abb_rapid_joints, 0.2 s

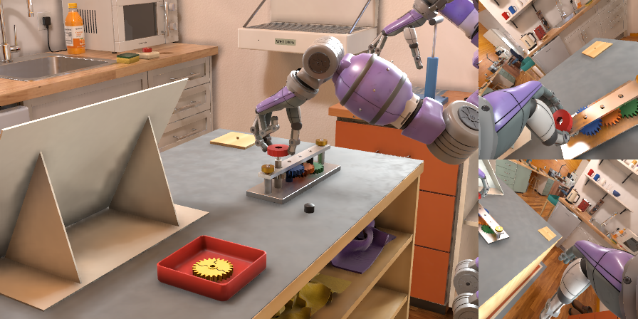R joints 155 17 -80 126 -87 99 -70, 353 38 215, 0 0 -100, 100 0 0, 96, tips 15 -12 123, 21 106 124, 4 106 125, -13 107 122. L joints 76 66 -11 82 75 -85 -15, 542 474 104, 0 0 -100, -97 25 0, 42, tips 15 -16 124, 24 -72 126, 6 -73 125, -10 -43 55. Torso joints 354. Base. Camera 208 1703 489, 31 -90 -31, -95 -32 -1
T_ROB_R: MoveAbsJ [155.5,16.5,-79.8,126.0,-87.0,99.4,-70.5], vmax, fine, tool0;
T_ROB_R: g_MoveTo 96.0;
T_ROB_R: Set_thumb [14.9,-12.0,123.1];
T_ROB_R: Set_index [21.1,105.6,124.2];
T_ROB_R: Set_middle [4.0,106.3,125.3];
T_ROB_R: Set_ring [-12.5,106.7,121.6];
T_ROB_L: MoveAbsJ [76.2,65.8,-11.3,82.1,75.1,-85.3,-15.3], vmax, fine, tool0;
T_ROB_L: g_MoveTo 41.7;
T_ROB_L: Set_thumb [14.7,-15.6,124.2];
T_ROB_L: Set_index [23.9,-72.1,125.5];
T_ROB_L: Set_middle [6.2,-72.6,125.1];
T_ROB_L: Set_ring [-9.9,-42.8,55.5];
Set_torso [353.9];
Set_base [0.0,0.0,0.0];

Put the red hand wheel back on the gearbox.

T_ROB_L: MoveAbsJ [74.7,66.1,-10.7,82.8,75.0,-84.1,-14.9], vmax, fine, tool0;
T_ROB_L: g_MoveTo 27.0;
T_ROB_L: Set_thumb [15.7,-27.9,122.4];
T_ROB_L: Set_index [23.0,-65.9,124.4];
T_ROB_L: Set_middle [6.1,-66.7,123.3];
T_ROB_L: Set_ring [-9.9,-42.4,56.0];
